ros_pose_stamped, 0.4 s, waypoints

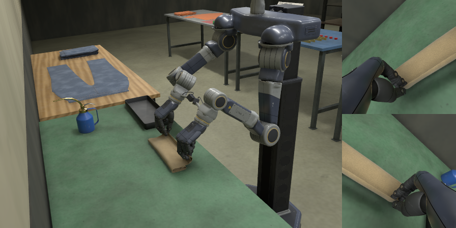R 500 64 43, 1 0 -100, 100 7 1, 0, tips 15 40 125, 25 51 126, 6 51 126, -10 43 56, -22 42 50. L 485 278 42, 0 0 -100, -100 -8 0, 0, tips 14 -39 125, 25 -48 125, 7 -51 126, -10 -43 56, -22 -41 51. Base. Camera 832 1256 676, -26 -87 -41, -95 32 -6
right_pose: {position: {x: 0.5003, y: 0.0635, z: 0.0429}, orientation: {x: 0.682, y: 0.732, z: 0.003, w: 0.001}}
right_gripper: {position: 0.0000}
right_thumb: {thumb_x: 0.0151, thumb_y: 0.0399, thumb_z: 0.1249}
right_index: {index_x: 0.0255, index_y: 0.0506, index_z: 0.1258}
right_middle: {middle_x: 0.0058, middle_y: 0.0510, middle_z: 0.1256}
right_ring: {ring_x: -0.0101, ring_y: 0.0428, ring_z: 0.0557}
right_little: {little_x: -0.0219, little_y: 0.0418, little_z: 0.0505}
left_pose: {position: {x: 0.4846, y: 0.2782, z: 0.0421}, orientation: {x: -0.734, y: 0.680, z: -0.001, w: 0.002}}
left_gripper: {position: 0.0000}
left_thumb: {thumb_x: 0.0143, thumb_y: -0.0386, thumb_z: 0.1253}
left_index: {index_x: 0.0249, index_y: -0.0482, index_z: 0.1250}
left_middle: {middle_x: 0.0068, middle_y: -0.0511, middle_z: 0.1262}
left_ring: {ring_x: -0.0100, ring_y: -0.0435, ring_z: 0.0556}
left_little: {little_x: -0.0218, little_y: -0.0413, little_z: 0.0509}
base: {forward: 0.0000, left: 0.0000, turn_left: 0.000}

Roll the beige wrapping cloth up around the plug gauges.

right_pose: {position: {x: 0.4904, y: 0.0628, z: 0.0252}, orientation: {x: 0.681, y: 0.732, z: 0.001, w: 0.000}}
right_thumb: {thumb_x: 0.0169, thumb_y: 0.0573, thumb_z: 0.1183}
right_index: {index_x: 0.0217, index_y: 0.0411, index_z: 0.1220}
right_middle: {middle_x: 0.0057, middle_y: 0.0439, middle_z: 0.1224}
right_ring: {ring_x: -0.0097, ring_y: 0.0414, ring_z: 0.0572}
right_little: {little_x: -0.0212, little_y: 0.0409, little_z: 0.0512}
left_pose: {position: {x: 0.4742, y: 0.2771, z: 0.0249}, orientation: {x: -0.733, y: 0.680, z: -0.002, w: 0.000}}
left_thumb: {thumb_x: 0.0164, thumb_y: -0.0577, thumb_z: 0.1184}
left_index: {index_x: 0.0215, index_y: -0.0402, index_z: 0.1217}
left_middle: {middle_x: 0.0060, middle_y: -0.0432, middle_z: 0.1218}
left_ring: {ring_x: -0.0102, ring_y: -0.0437, ring_z: 0.0554}
left_little: {little_x: -0.0213, little_y: -0.0413, little_z: 0.0509}
base: {forward: -0.0007, left: -0.0001, turn_left: 0.001}
